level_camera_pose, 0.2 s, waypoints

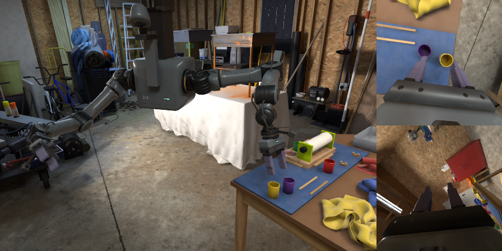R -498 390 733, 62 0 -78, 33 91 26, 40. L 324 492 809, 19 94 -28, -83 0 -56, 60. Base. Camera 613, -1 35 94, 100 4 0
R376597433562500422533591526040 L581623452519594472417500444060 B500500500

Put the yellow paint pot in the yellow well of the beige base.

R375597433 L578628449520594472419500441060
